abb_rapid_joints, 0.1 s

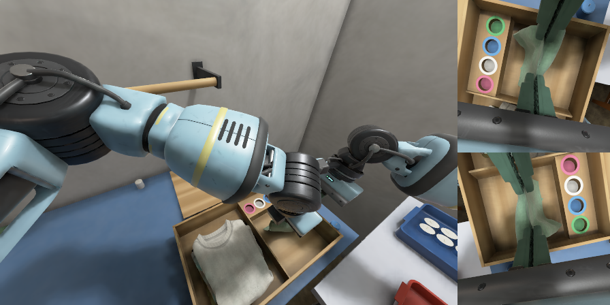R joints 108 58 -74 113 -77 82 -67, 459 -212 111, -8 37 -93, 87 48 12, 2. L joints 141 -5 -107 100 88 -58 46, 424 -149 111, 27 -25 -93, -86 -50 -12, 3. Torso joints 367. Base. Head 0 38. Camera 214 0 482, 79 0 -61, 0 -100 0
T_ROB_R: MoveAbsJ [108.2,57.7,-74.5,112.6,-77.2,82.4,-66.8], vmax, fine, tool0;
T_ROB_R: g_MoveTo 2.4;
T_ROB_L: MoveAbsJ [141.0,-5.3,-107.3,99.7,88.0,-58.0,46.4], vmax, fine, tool0;
T_ROB_L: g_MoveTo 3.0;
Set_torso [367.3];
Set_base [0.0,0.0,0.0];
Set_head [0.1,37.9];

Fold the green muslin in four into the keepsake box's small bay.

T_ROB_R: MoveAbsJ [110.7,55.1,-73.1,109.9,-75.9,84.4,-66.3], vmax, fine, tool0;
T_ROB_R: g_MoveTo 0.0;
T_ROB_L: MoveAbsJ [142.7,-3.1,-105.6,99.1,90.2,-59.9,42.8], vmax, fine, tool0;
T_ROB_L: g_MoveTo 5.5;
Set_head [0.0,38.0];
